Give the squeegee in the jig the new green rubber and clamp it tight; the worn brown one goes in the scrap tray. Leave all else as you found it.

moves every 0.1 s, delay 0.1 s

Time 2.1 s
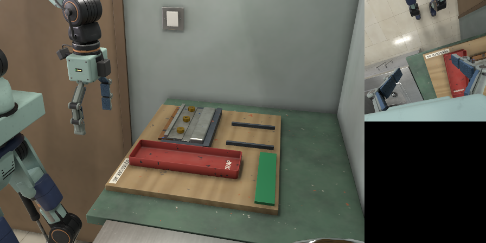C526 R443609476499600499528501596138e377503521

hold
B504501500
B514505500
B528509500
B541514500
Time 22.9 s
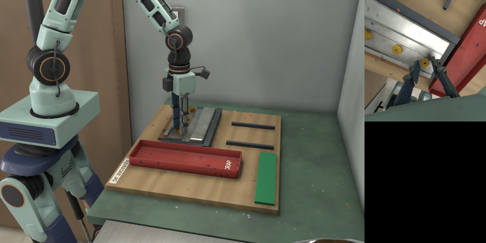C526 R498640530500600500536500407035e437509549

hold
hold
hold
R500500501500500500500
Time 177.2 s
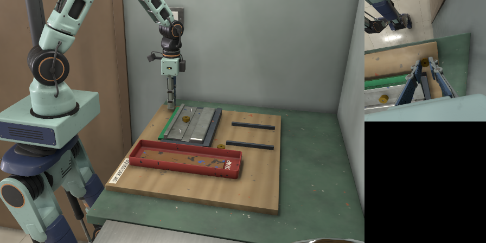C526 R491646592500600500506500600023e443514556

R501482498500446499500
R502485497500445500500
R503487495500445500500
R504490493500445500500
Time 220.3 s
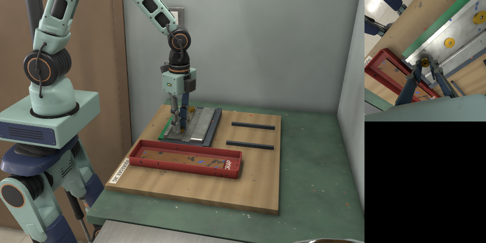C526 R499640530501600500572500570023e436507527

R499501500501559501500
R499501500500559501500
R499501500500558501500
R499501500500558501500
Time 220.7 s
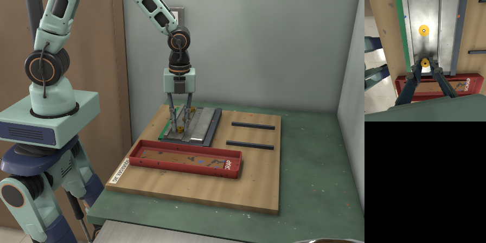C526 R498640530501600500599499488023e437507531

R499501500500559501500
R499501500501559501500
R499501500501558501500
R499501499500559501500
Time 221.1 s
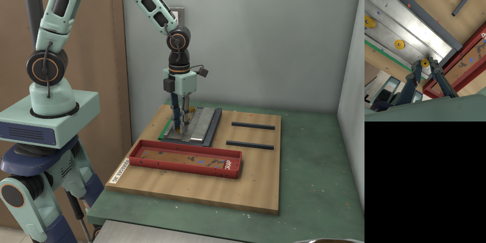C526 R498640530501600500554500416023e437507536

R499501499500555501500
R500501499500533501500
R500500499500512501500
hold
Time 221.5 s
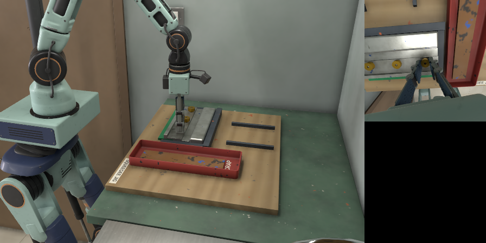C526 R498640530500600500494500400023e437507540

hold
R499501499500500500511
hold
R500500499
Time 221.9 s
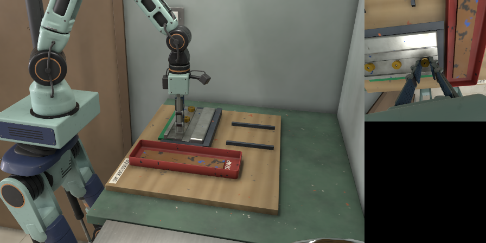C526 R498640530500600500492500400028e437508540

hold
R501500501500486500500
R500500501500463500500
R500500500500447500500
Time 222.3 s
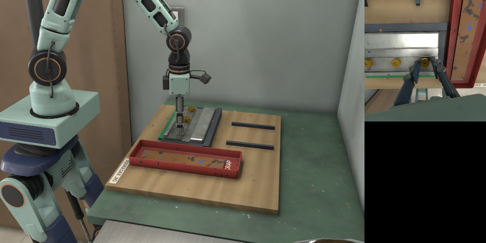C526 R498640530500600500508500400034e437508540

R500499500500441500500
R501500500500442500500
R500500500500442500500
R500500500500442500500
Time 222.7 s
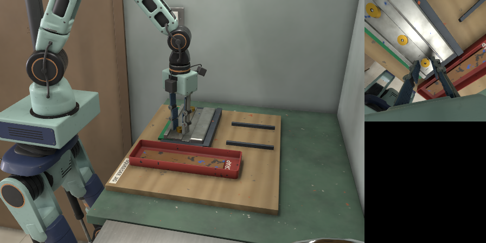C526 R498640530500600500582500442034e437507536

R500500500500442499500
R500500500500441499500
R500500500500441500500
R500500500500441500500
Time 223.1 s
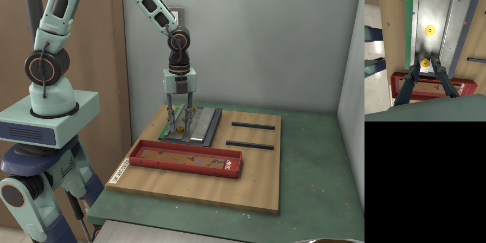C526 R498640530501600500596500526034e437507531

R500500500500441500500
R500500500500442500500
R500500500500442500500
R500500500500441500500
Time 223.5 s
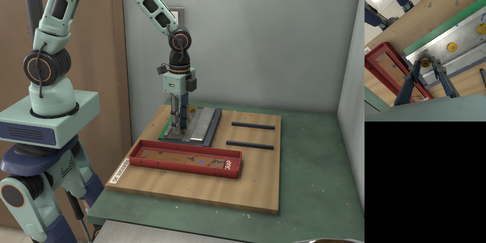C526 R498640530500600500541500591034e437507527

R500500500500441500500
R500500500500441500500
R500500500500442499500
R500500500500442499500
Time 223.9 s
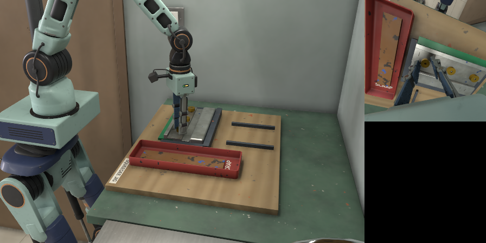C526 R498640530500600500455500589034e437508522

R500500500500441500500
R500500500500442500500
R500500500500442500500
R500500500500442499500
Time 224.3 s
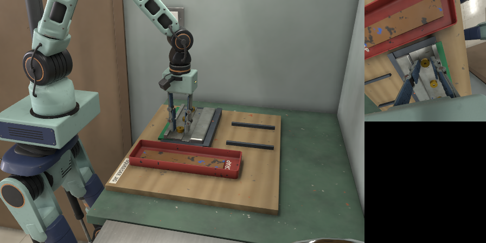C526 R499640530500600500402500522034e437509517

R500500500500442499500
R499500500500442500500
R500500500500442500500
R501500500500441500500
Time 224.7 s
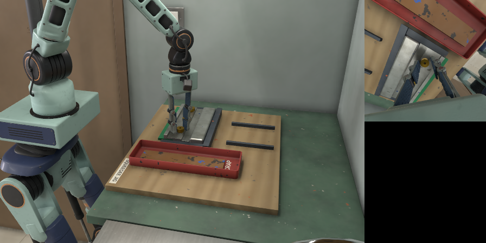C526 R498640530500600500421500439034e437510511

R500500500500441500500
R500500500500441499500
R500500500501442499500
R500500499500456500500
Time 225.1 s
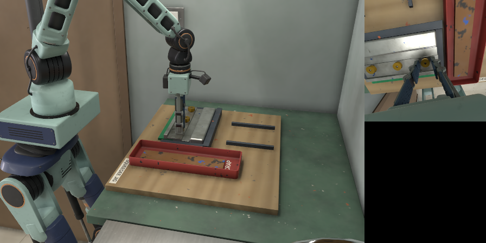C526 R499640530500600500498500400034e438513502

R500500499500478500500
hold
hold
hold
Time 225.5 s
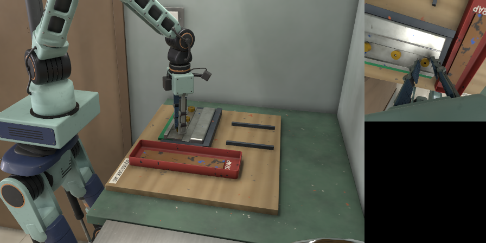C526 R499640529500600500528500404034e438516497

R500500501500500500481
hold
R500500500
hold
hold
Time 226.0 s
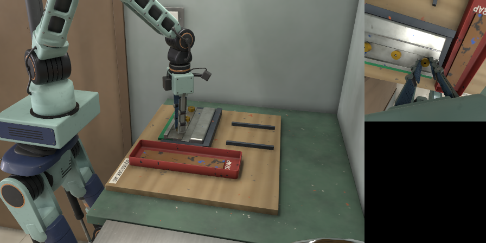C526 R499640530500600500528500404025e438516497

hold
R500500500500514500500
R500501500500537500500
R500501500500553501500
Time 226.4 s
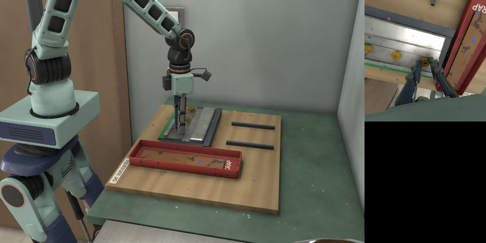C526 R499640530500600500520500402025e438515498

R500501500500557501500
R500501500500559501500
R500501500500559500500
R500501500500559501500
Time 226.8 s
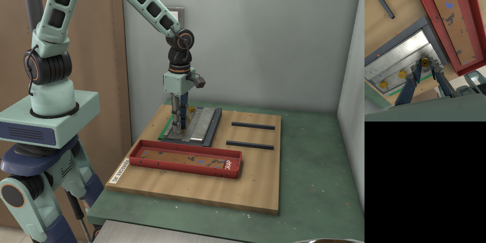C526 R499640530500600500441500419025e437511507

R500502500500558501500
R500502500500559501500
R500502500499559501500
R500502500499558501500
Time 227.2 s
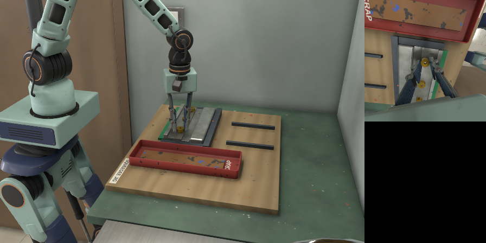C526 R499640530500600501400500495025e437509515

R500502500500558501500
R499502500500558501500
R499502500500558501500
R499502500501559501500
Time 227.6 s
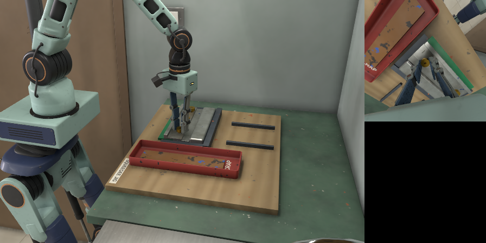C526 R499640530501600500432501574025e437508521

R499502500501559501500
R499502500501559501500
R499502500501558501500e502500506
R499502500501558501500
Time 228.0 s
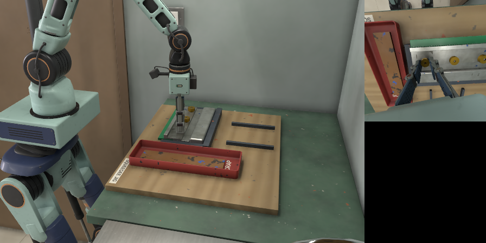C526 R499640530501600500514500599025e437507526

R499502500501559501500
R499502500500559501500
R499502500500559501500
R499502500500558501500
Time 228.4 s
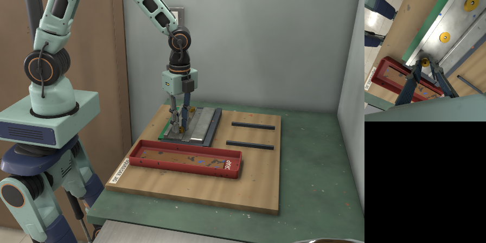C526 R499640530500600500586500552025e437507530

R499502500500558501500
R499502501500558501500
R499502501500559501500
R499502501500558501500
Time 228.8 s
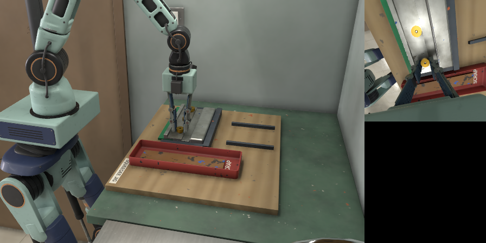C526 R498640530500600500594499467025e437507535

R499502501501558501500
R499502500501558501500
R499502501500558501500
R499502501500546501500
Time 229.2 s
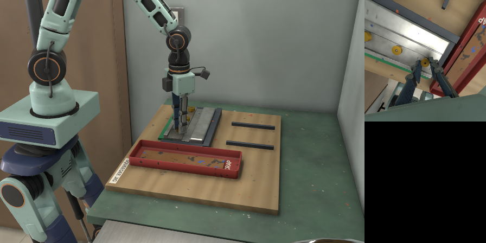C526 R498640530501600500534500406025e437507540

R500501500500522501500
hold
hold
R499501500500500500510
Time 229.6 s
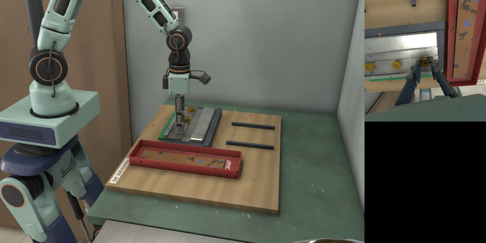C526 R498640530500600500493500400025e437508542

R499501500500500500509
R500501500
hold
R500500500500495500500
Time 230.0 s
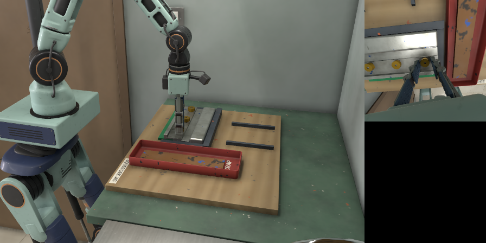C526 R498640530500600500493500400034e437508542

R500500500500475500500
R500500500500454500500
R501500500500444500500
R501500500500441500500
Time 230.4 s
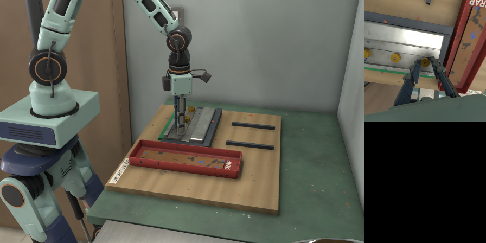C526 R498640530500600500528500404034e437508540

R500500500500442499500
R500500500500441499500
R500500500500441500500
R500500500500442500500
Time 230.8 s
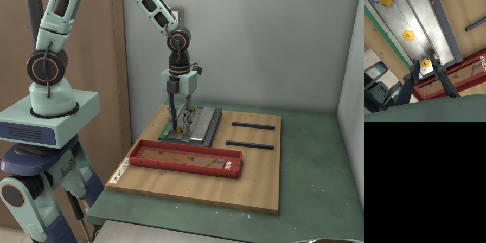C526 R498640530501600500592499462034e437507536

R500500500500442500500
R500500500500442500500
R500500500500442500500
R500500500500441500500
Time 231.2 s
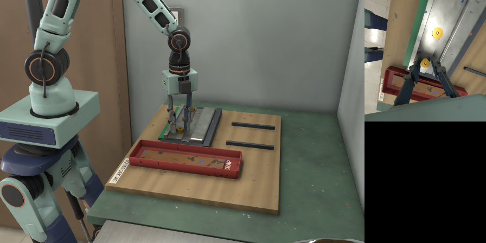C526 R498640530500600500588500547034e437507531

R500500500500441500500
R500500500500442500500
R500500500500442500500
R500500500500442500500
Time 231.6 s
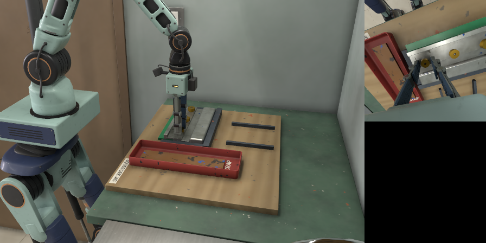C526 R498640530500600500519500598034e437507527

R500500500500442499500
R500500500500442499500
R500500500500442500500
R500500500500442500500
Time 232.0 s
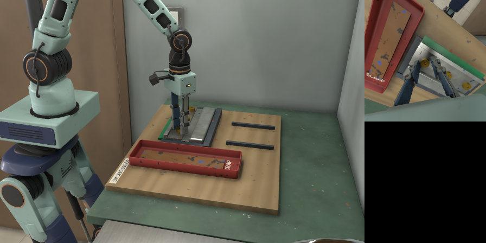C526 R498640530501600500437500577034e437508522

R500500500500441500500
R499500500500441500500
R500500500500441500500
R500500500500442499500
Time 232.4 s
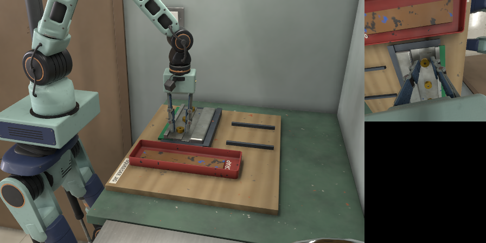C526 R498640530500600500400500499034e437509516

R500500500500442499500
R500500500500441500500e501507478
R500500499500442500500
R500500499501442500500
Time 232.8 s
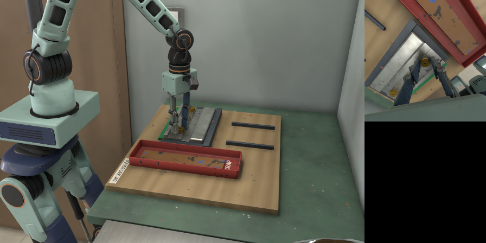C526 R498640530500600500437500422034e437511509

R499500500501442500500
R500500500500446499500
R501500500500466499500e502508483
hold
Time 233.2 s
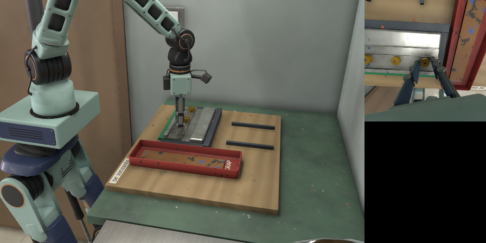C526 R499640530500600500517500401034e438515499

R500500500
R500500500500500500500
hold
R500500500500500500481
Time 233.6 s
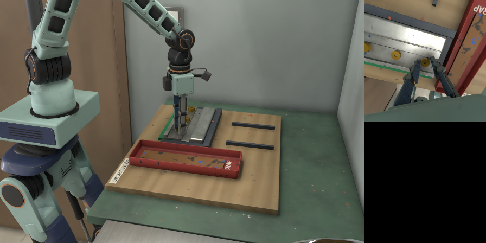C526 R499640530500600500528500404034e438516497

hold
hold
hold
hold
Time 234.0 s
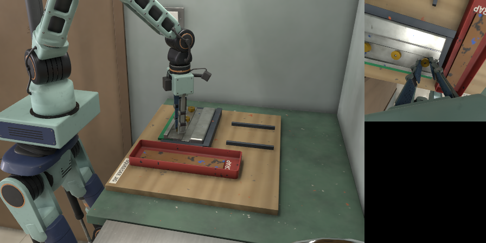C526 R499640530500600500528500404024e438516497

hold
R500500500500504500500
R500500500500525501500
R500501500500547501500
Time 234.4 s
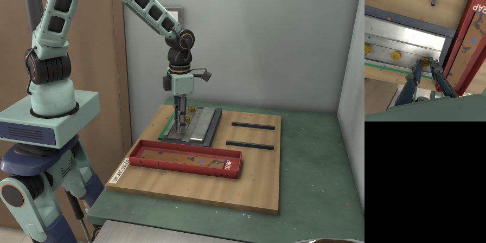C526 R499640530500600500521500402023e438516497

R500501500500556501500
R500501500500558501500
R500501500499559501500
R500501500499558501500
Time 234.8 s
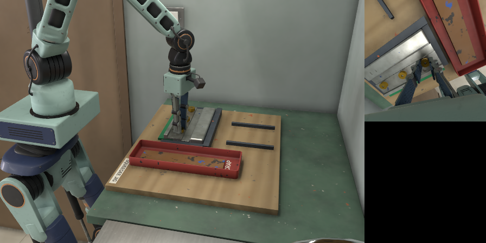C526 R499640530500600501440500420023e438512506

R500501500499558501500
R500501500500559501500
R500501500500558501500
R499502500499558501500
